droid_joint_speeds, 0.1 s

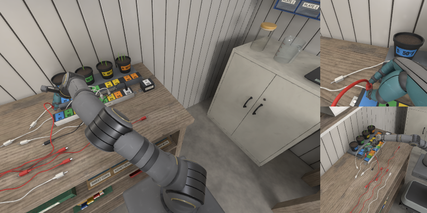R joints -43 49 -39 64 72 46 2, 618 320 84, -13 68 -73, 99 1 -16, 0, tips 6 30 104, 14 48 105, 5 38 53. Torso joints 481. Base. Head -30 49. Camera 7 120 571, 57 -34 -75, -51 -86 0

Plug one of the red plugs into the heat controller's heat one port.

[0.04, 0.18, -0.03, -0.15, -0.05, 0.10, 0.15, 1.00, 0.000, 0.000, 0.000, 0.000, 0.000, 0.000, 0.000, 0.000, 0.000, 0.002, 0.000, 0.000, 0.00, 0.00, 0.00]
